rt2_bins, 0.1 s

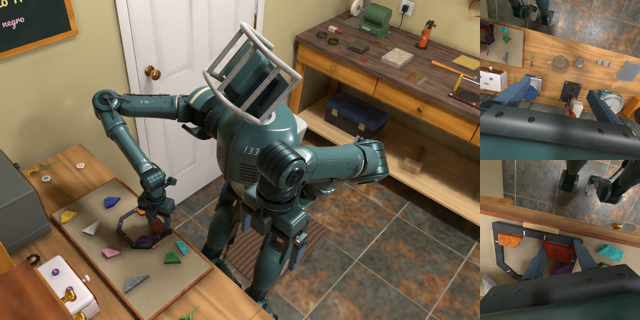R 333 -143 54, 0 0 -100, -43 90 0, 53. L 408 363 516, 0 0 -100, 0 100 0, 110. Base. Camera 797 626 1161, -55 -49 -68, -70 72 4

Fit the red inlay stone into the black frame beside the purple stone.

0 128 128 127 128 128 128 143 128 128 128 128 128 128 0 128 128 128
